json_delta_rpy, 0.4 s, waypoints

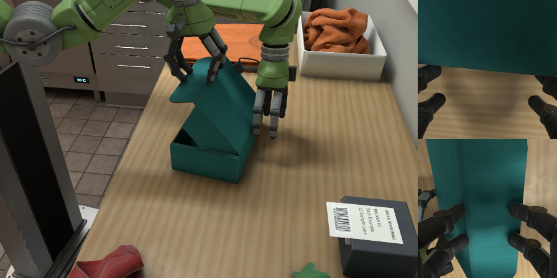R 473 -7 186, 15 0 -99, -99 3 -15, 44, tips 18 -30 147, 18 30 147, -18 30 146, -18 -29 146. L 628 42 56, 6 -19 -98, 4 98 -18, 96, tips 19 56 146, 18 -56 147, -18 -56 147, -18 55 147. Base. Camera 709 -727 613, -22 75 -63, 96 28 0

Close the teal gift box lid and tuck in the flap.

{"right": {"position": {"x": -1.2, "y": -2.0, "z": -23.7}, "rotation": {"roll": -0.2, "pitch": -5.3, "yaw": 0.0}, "grip": 0.33, "thumb": {"thumb_x": 0.0, "thumb_y": 1.3, "thumb_z": -0.4}, "index": {"index_x": 0.0, "index_y": -0.6, "index_z": 0.0}, "middle": {"middle_x": 0.0, "middle_y": 0.2, "middle_z": 0.1}, "ring": {"ring_x": 0.0, "ring_y": 0.2, "ring_z": 1.0}}, "left": {"position": {"x": 0.0, "y": 0.8, "z": 0.1}, "grip": 0.77, "thumb": {"thumb_x": 0.0, "thumb_y": 0.1, "thumb_z": 0.0}, "index": {"index_x": 0.0, "index_y": -0.3, "index_z": 0.0}, "middle": {"middle_x": 0.0, "middle_y": -0.3, "middle_z": 0.0}, "ring": {"ring_x": 0.0, "ring_y": 0.3, "ring_z": 0.0}}, "base": {"forward": 0.1, "left": 0.1, "turn_left": 0.0}}
